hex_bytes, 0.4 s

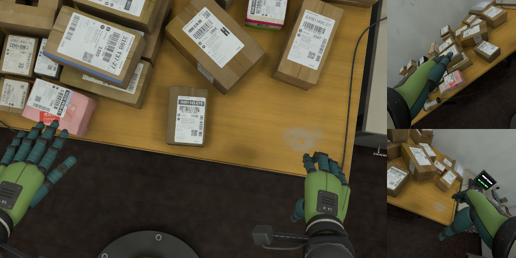R 206 791 -50, 0 100 0, 27 0 96, 96, tips 15 -12 123, 21 106 124, 4 106 125, -13 107 122, -28 104 102. L -265 735 -40, 0 100 0, -26 0 -96, 30, tips 59 -102 75, 26 -142 99, 5 -153 102, -17 -144 98, -40 -122 86. Camera 1048, 0 100 8, 100 0 0

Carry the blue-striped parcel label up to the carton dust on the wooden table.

8008008008008008004D4B09BA76E883497771780099776D7E690C77F7C68537C0800800800800800800B2E8037FB7F27FE81081B800800800800800800800800800
